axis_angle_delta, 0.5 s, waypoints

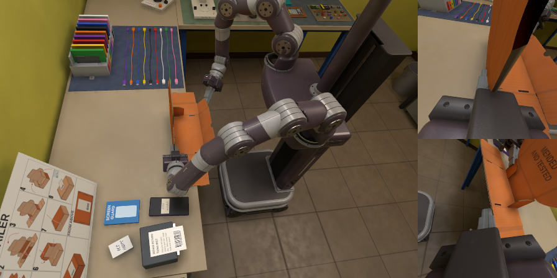R 369 -170 797, 42 76 -49, 76 1 65, 0. L 542 92 808, 1 -92 -40, -100 1 -6, 5. Base. Camera 560 641 1709, -16 -54 -83, -99 14 10

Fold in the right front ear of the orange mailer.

right position: 1.4 4.4 1.2; rotation: -0.17 -0.96 0.21 0.3; gripper: 4.6
left position: 0.0 0.0 0.0; rotation: 0.94 -0.34 0.07 0.8; gripper: 0.2
base: 0.0 0.0 0.0
